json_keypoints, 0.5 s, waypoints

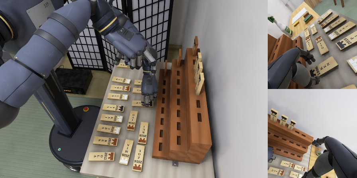R 540 -102 1205, 0 -1 -100, 100 0 0, 96, tips 15 -12 123, 24 105 124, 6 106 125, -10 40 67, -21 39 59. L 525 48 846, 0 -2 -100, -30 96 -2, 44, tips 14 -17 124, 24 -76 125, 6 -76 126, -10 -40 66, -21 -39 59. Base. Camera 708 -489 1585, -27 60 -76, 93 36 -5
{"right": {"points": [540.6, -101.7, 1325.2, 482.4, -102.3, 1205.4, 598.4, -102.3, 1205.1], "thumb": [15.0, -12.3, 123.0], "index": [23.7, 105.4, 124.3], "middle": [6.1, 106.3, 125.3], "ring": [-10.2, 40.3, 66.7], "little": [-21.1, 38.8, 59.4]}, "left": {"points": [525.1, 50.5, 966.4, 515.3, 78.4, 845.9, 534.0, 17.7, 847.0], "thumb": [14.5, -17.3, 124.4], "index": [23.8, -76.0, 125.5], "middle": [6.0, -75.8, 125.7], "ring": [-9.7, -40.3, 65.5], "little": [-21.0, -39.0, 59.1]}, "base": [0.0, 0.0, 0.000]}

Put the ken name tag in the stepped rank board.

{"right": {"points": [540.6, -101.9, 1325.2, 482.4, -102.2, 1205.3, 598.4, -102.3, 1205.1], "thumb": [14.9, -12.0, 123.1], "index": [23.8, 105.4, 124.3], "middle": [5.4, 106.3, 125.3], "ring": [-10.2, 40.4, 66.2], "little": [-20.8, 38.8, 59.4]}, "left": {"points": [525.0, 49.6, 936.6, 517.7, 69.3, 816.1, 531.1, 24.8, 817.1], "thumb": [15.5, -29.3, 124.4], "index": [23.8, -65.0, 125.5], "middle": [6.0, -64.8, 125.7], "ring": [-9.8, -40.2, 65.5], "little": [-20.7, -39.0, 59.1]}}
